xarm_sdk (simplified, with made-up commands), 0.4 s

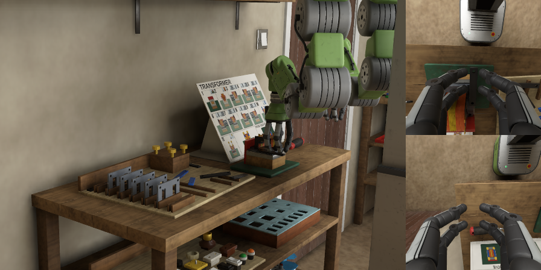R 333 -497 135, 0 0 -100, 0 100 0, 22, tips 18 -19 146, 18 19 147, -18 19 147, -18 -19 146. L 346 -101 87, -4 3 -100, -1 100 3, 19, tips 18 17 147, 18 -18 147, -18 -18 147, -18 18 147. Base. Camera -526 1487 536, 58 -78 -22, -80 -60 2
right.set_servo_cartesian([333.3, -497.5, 135.2, 179.9, 0.1, -179.7])
right.set_gripper_position(148)
right.move_thumb(18.5, -18.8, 146.3)
right.move_index(18.4, 19.2, 146.9)
right.move_middle(-18.4, 19.0, 146.8)
right.move_ring(-18.4, -19.4, 146.3)
left.set_servo_cartesian([346.4, -101.1, 86.7, 178.1, -2.2, -179.4])
left.set_gripper_position(130)
left.move_thumb(18.4, 17.3, 146.8)
left.move_index(18.4, -18.1, 146.9)
left.move_middle(-18.4, -18.1, 147.0)
left.move_ring(-18.4, 17.6, 147.0)
base.move(0.0, 0.0, 0.0)

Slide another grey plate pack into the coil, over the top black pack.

right.set_servo_cartesian([333.2, -497.3, 135.4, 179.9, 0.1, -179.7])
right.move_thumb(18.5, -18.5, 146.4)
right.move_index(18.4, 18.9, 146.8)
right.move_middle(-18.4, 18.9, 146.8)
right.move_ring(-18.4, -19.4, 146.1)
left.set_servo_cartesian([311.9, -101.6, 87.9, 179.2, -1.1, -179.5])
left.move_thumb(18.4, 17.8, 147.3)
left.move_index(18.4, -18.5, 146.8)
left.move_middle(-18.4, -17.0, 147.0)
left.move_ring(-18.4, 17.8, 147.1)
base.move(0.0, 0.1, 0.0)
